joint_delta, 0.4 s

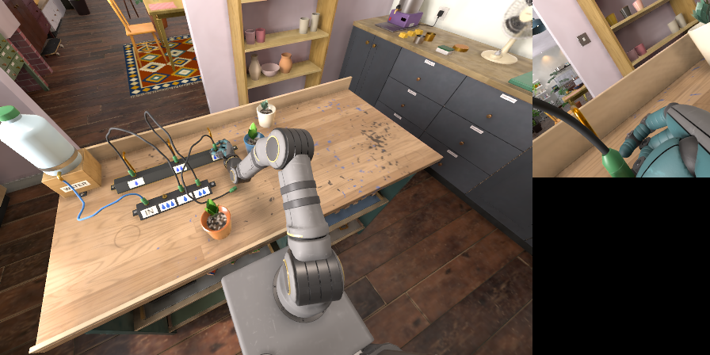R joints 18 54 24 101 -6 -52 66, 667 60 39, 73 65 -21, 67 -75 0, 13, tips 14 21 91, 15 57 92, 5 36 60. Torso joints 527. Base. Head -25 52. Camera 8 127 632, 56 -26 -79, -42 -91 0

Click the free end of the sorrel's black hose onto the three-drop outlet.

R522464497551481493509499t500500500i500500500m500500502 B500500500
